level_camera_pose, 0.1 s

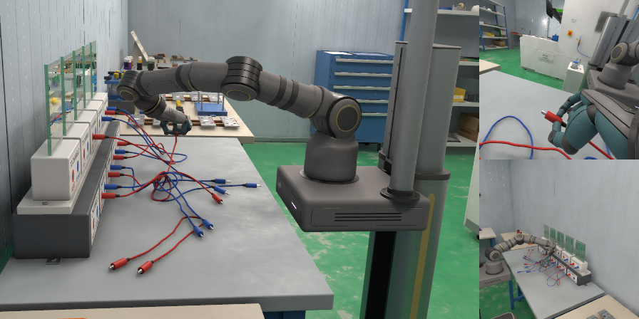R -162 343 1501, -1 84 54, 100 -1 2, 2, tips 13 29 90, 16 49 92, 5 38 52. Base. Camera 439, 1 26 97, 100 -5 0
R460586625499584554600499502002t500500500i500500500m500500500 B500500500

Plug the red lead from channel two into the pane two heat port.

R459586634499584554600499502000t501507497i501493496
